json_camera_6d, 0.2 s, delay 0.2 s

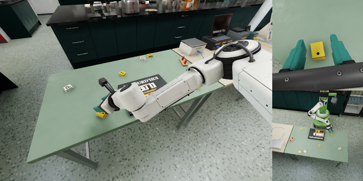R -171 67 490, -70 22 68, 40 -67 62, 52. Base. Head -29 47. Camera 495, 0 -68 -73
{"arm": {"position": [-0.171, 0.067, 0.490], "rotation": [-0.595, -0.707, -0.382, 0.398, -0.672, 0.624], "gripper": 0.052}, "base": [0.000, 0.000, 0.000], "head": [-0.505, 0.821]}

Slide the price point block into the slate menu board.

{"arm": {"position": [-0.179, 0.094, 0.511], "rotation": [-0.602, -0.694, -0.395, 0.373, -0.682, 0.629], "gripper": 0.052}, "base": [0.000, 0.000, 0.000], "head": [-0.506, 0.821]}
